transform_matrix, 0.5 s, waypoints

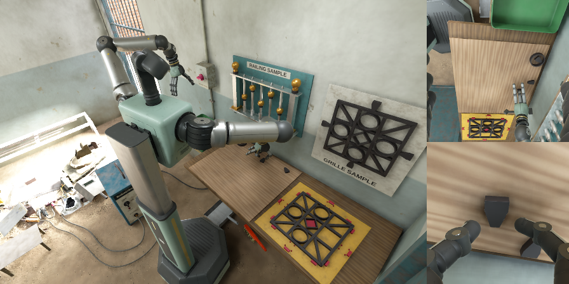R 565 -265 52, 17 3 -98, -16 99 0, 34, tips 0 -27 145, 23 102 129, 0 25 146, -23 103 129. L 444 245 488, 5 -18 -98, 98 -17 8, 126, tips 0 76 145, 23 -74 147, 0 -74 147, -23 -74 147. Base. Camera -403 -732 1058, 57 53 -63, 61 -78 -10
right matrix: -0.972 -0.159 0.171 0.565 -0.157 0.987 0.030 -0.265 -0.174 0.002 -0.985 0.052; gripper: 0.034; thumb: 0.000 -0.027 0.145; index: 0.023 0.102 0.129; middle: 0.000 0.025 0.146; ring: -0.023 0.103 0.129
left matrix: 0.182 0.982 0.051 0.444 0.970 -0.171 -0.175 0.245 -0.163 0.081 -0.983 0.488; gripper: 0.126; thumb: 0.000 0.076 0.145; index: 0.023 -0.074 0.147; middle: 0.000 -0.074 0.147; ring: -0.023 -0.074 0.147
base: 0.000 0.000 0.000

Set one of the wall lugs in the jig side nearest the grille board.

right matrix: -0.972 -0.159 0.171 0.566 -0.157 0.987 0.029 -0.266 -0.174 0.002 -0.985 0.028; gripper: 0.033; thumb: 0.000 -0.025 0.145; index: 0.023 0.103 0.130; middle: 0.000 0.023 0.146
